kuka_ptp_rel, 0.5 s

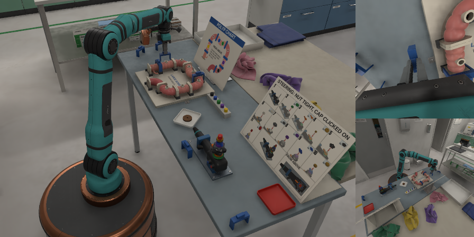R joints -21 9 92 0 78 -133, 705 249 926, 0 -1 -100, -44 -90 1, 11. Base. Camera -420 -1108 1848, 52 58 -63, 74 -67 0

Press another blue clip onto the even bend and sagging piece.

PTP_REL {A1 6.70, A2 -1.99, A3 -3.69, A4 -0.04, A5 6.02, A6 -9.47}
GRIP(0.0)
